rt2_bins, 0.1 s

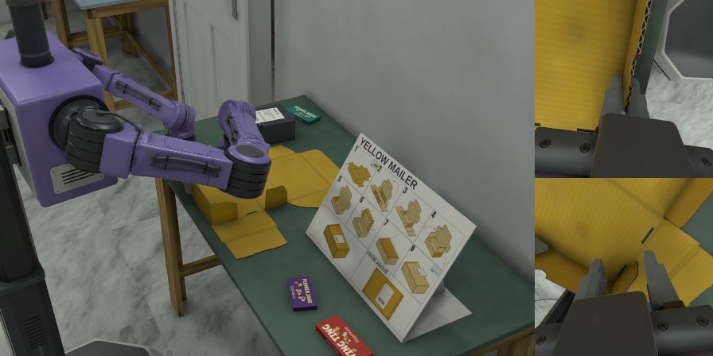R 477 -61 107, 6 13 -99, 58 -81 -7, 45. L 402 78 29, -2 -23 -97, -99 13 -1, 7. Base. Camera -231 -1333 1091, 44 70 -56, 84 -54 -1

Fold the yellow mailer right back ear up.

0 119 131 128 129 126 148 133 128 128 128 128 128 128 255 128 128 128
